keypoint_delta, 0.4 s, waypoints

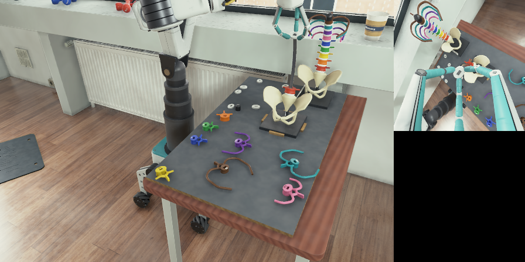R 321 327 1071, 29 84 45, -38 54 -75, 27, tips 0 -19 199, 18 11 200, -18 9 200. Base. Camera 1451, -2 55 83, 100 4 0

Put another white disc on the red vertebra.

R523533539476534457485507475t500504499i498497499m503498499 B500500500
